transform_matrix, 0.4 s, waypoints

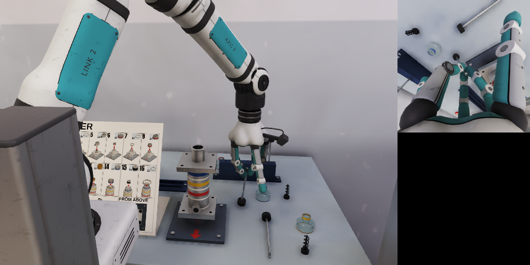R 433 -333 137, 0 0 -100, -2 100 0, 1, tips 0 -7 146, 100 -33 140, 7 7 147, -5 8 147, -89 -29 145. Base. Camera -326 -287 520, 94 11 -34, 11 -99 -1
matrix: -1.000 -0.024 0.003 0.433 -0.024 1.000 -0.001 -0.333 -0.003 -0.001 -1.000 0.137; gripper: 0.001; thumb: 0.000 -0.007 0.146; index: 0.100 -0.033 0.140; middle: 0.007 0.007 0.147; ring: -0.005 0.008 0.147; little: -0.089 -0.029 0.145
base: 0.000 0.000 0.000

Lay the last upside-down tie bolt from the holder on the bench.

matrix: -1.000 -0.024 0.002 0.392 -0.024 1.000 0.000 -0.332 -0.002 0.000 -1.000 0.118; gripper: 0.000; thumb: 0.002 0.003 0.139; index: 0.100 -0.032 0.141; middle: 0.001 -0.001 0.142; ring: 0.003 -0.005 0.138
